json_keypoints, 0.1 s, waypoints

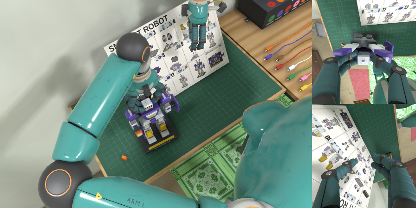R 482 -124 232, -3 16 -99, -81 57 12, 34, tips 0 -26 146, 12 25 147, -12 25 146. L 431 134 226, 0 3 -100, -32 -95 -3, 28, tips 0 23 144, 12 -21 146, -12 -21 146. Base. Camera 92 311 898, 41 -25 -88, -69 -72 -12
{"right": {"points": [485.9, -143.0, 350.3, 504.0, -139.4, 228.7, 460.2, -108.7, 235.0], "thumb": [0.0, -26.2, 145.6], "index": [11.5, 25.3, 146.8], "middle": [-11.5, 24.5, 146.4]}, "left": {"points": [430.5, 130.1, 346.4, 422.9, 111.0, 225.8, 438.2, 156.1, 227.1], "thumb": [0.0, 23.4, 144.5], "index": [11.5, -21.3, 146.2], "middle": [-11.5, -21.4, 145.9]}, "base": [0.0, 0.0, 0.000]}

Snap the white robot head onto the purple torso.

{"right": {"points": [484.9, -143.0, 351.1, 503.2, -139.4, 229.5, 459.4, -108.7, 235.8], "thumb": [0.0, -25.3, 144.9], "index": [11.5, 25.7, 146.9], "middle": [-11.5, 24.7, 146.6]}, "left": {"points": [430.0, 130.2, 355.5, 421.7, 109.1, 234.9, 438.2, 157.8, 236.2], "thumb": [0.0, 25.2, 144.7], "index": [11.5, -24.3, 146.2], "middle": [-11.5, -23.8, 145.9]}, "base": [0.3, -0.5, 0.000]}
